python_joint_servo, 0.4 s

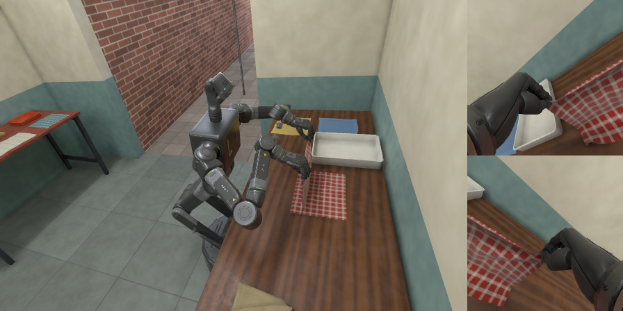R joints 71 39 -52 135 33 -108 65, 459 -145 234, 33 -3 -94, 94 0 33, 0, tips 18 53 119, 16 60 126, 4 52 123, -12 50 122, -28 53 109. L joints 73 40 -55 135 34 -106 67, 460 142 234, 33 3 -94, -95 0 -33, 0, tips 14 -44 124, 22 -51 126, 4 -50 126, -13 -47 122, -27 -49 110. Torso joints 254. Base. Camera 523 -1017 986, -32 75 -58, 94 30 -13
right.servo_j([1.239, 0.683, -0.902, 2.361, 0.570, -1.879, 1.129])
right.gripper.move(0.000)
right.move_thumb(0.018, 0.053, 0.119)
right.move_index(0.016, 0.060, 0.126)
right.move_middle(0.004, 0.052, 0.123)
right.move_ring(-0.012, 0.050, 0.122)
right.move_little(-0.028, 0.053, 0.109)
left.servo_j([1.282, 0.700, -0.951, 2.354, 0.594, -1.851, 1.163])
left.gripper.move(0.000)
left.move_thumb(0.014, -0.044, 0.124)
left.move_index(0.022, -0.051, 0.126)
left.move_middle(0.004, -0.050, 0.126)
left.move_ring(-0.013, -0.047, 0.122)
left.move_little(-0.027, -0.049, 0.110)
torso.move(0.254)
base.move(0.000, 0.000, 0.000)

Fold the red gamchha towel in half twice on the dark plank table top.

right.servo_j([1.331, 0.742, -1.029, 2.385, 0.713, -1.863, 1.255])
right.move_thumb(0.019, 0.071, 0.108)
right.move_index(0.020, 0.038, 0.117)
right.move_middle(0.005, 0.047, 0.121)
right.move_ring(-0.012, 0.051, 0.122)
left.servo_j([1.362, 0.750, -1.063, 2.382, 0.725, -1.836, 1.273])
left.move_thumb(0.019, -0.078, 0.105)
left.move_index(0.018, -0.029, 0.115)
left.move_middle(0.005, -0.039, 0.120)
left.move_little(-0.028, -0.050, 0.110)
torso.move(0.253)
